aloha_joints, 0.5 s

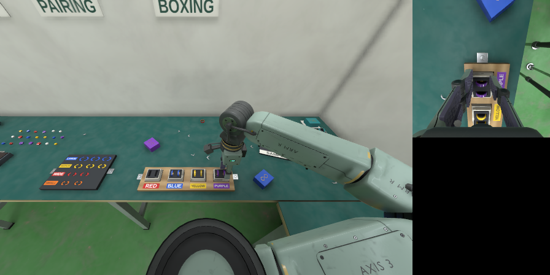R joints 87 102 -75 139 -70 91 -37, 519 -79 49, 0 0 -100, -100 0 0, 32. Torso joints 574. Base. Head 0 45. Camera 237 0 506, 71 0 -71, 0 -100 0
[1.515, 1.782, -1.301, 2.419, -1.229, 1.591, -0.638, 0.27, 0.574, 0.000, 0.000, 0.000, -0.002, 0.785]

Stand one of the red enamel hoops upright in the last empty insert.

[1.295, 1.855, -1.319, 2.187, -1.212, 1.629, -0.679, 0.31, 0.574, 0.000, 0.000, 0.000, -0.001, 0.784]
